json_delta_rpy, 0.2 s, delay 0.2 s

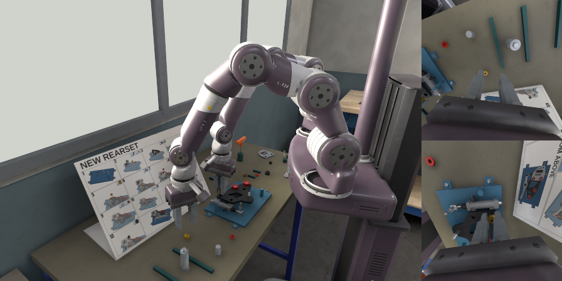R 379 45 70, 0 0 -100, 97 -25 0, 15. L 432 275 98, 0 0 -100, 73 68 0, 35. Base. Camera 204 871 623, 23 -89 -39, -97 -25 0

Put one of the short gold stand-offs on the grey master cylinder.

{"right": {"position": {"x": 0.1, "y": -0.2, "z": -5.2}, "rotation": {"roll": -0.4, "pitch": 1.4, "yaw": -0.1}, "grip": 0.00}}
